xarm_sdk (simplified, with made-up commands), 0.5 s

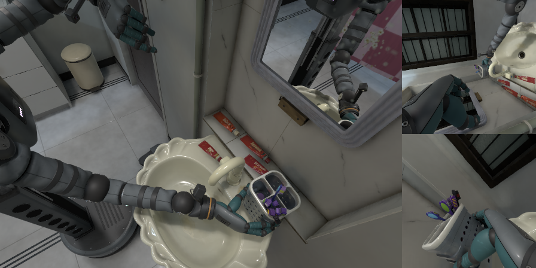R 554 -536 943, 99 -9 -13, -9 -100 1, 96, tips 15 -14 122, 20 108 123, 4 103 126, -13 102 122, -27 97 106. L 478 -91 1230, 74 -32 -59, 38 92 -2, 39, tips 15 -9 125, 15 -84 126, 6 -43 74, -10 -40 66, -22 -39 59. Camera 301 -571 1554, 33 45 -83, 83 -55 3
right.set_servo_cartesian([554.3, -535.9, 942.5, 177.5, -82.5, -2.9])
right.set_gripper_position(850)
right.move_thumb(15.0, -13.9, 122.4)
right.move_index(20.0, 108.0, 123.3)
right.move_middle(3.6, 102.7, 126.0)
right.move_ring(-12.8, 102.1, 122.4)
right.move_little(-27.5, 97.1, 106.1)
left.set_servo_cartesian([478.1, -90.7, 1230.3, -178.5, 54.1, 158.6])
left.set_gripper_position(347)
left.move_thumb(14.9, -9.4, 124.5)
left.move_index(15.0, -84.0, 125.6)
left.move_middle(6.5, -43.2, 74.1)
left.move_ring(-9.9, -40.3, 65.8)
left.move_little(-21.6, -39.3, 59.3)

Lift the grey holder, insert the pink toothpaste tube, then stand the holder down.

right.set_servo_cartesian([557.2, -540.9, 883.3, 179.0, -82.6, -7.1])
right.set_gripper_position(787)
right.move_thumb(15.1, 28.9, 126.7)
right.move_index(18.8, 88.9, 128.0)
right.move_middle(4.7, 84.9, 126.0)
right.move_ring(-11.7, 95.5, 122.7)
right.move_little(-27.5, 97.0, 106.2)
left.set_servo_cartesian([478.0, -90.6, 1230.3, -178.5, 54.1, 158.6])
left.set_gripper_position(346)
left.move_thumb(15.0, -9.7, 124.4)
left.move_index(15.2, -84.2, 125.6)
left.move_middle(6.2, -43.4, 73.8)
left.move_ring(-9.9, -40.3, 65.6)
left.move_little(-21.3, -38.9, 59.2)
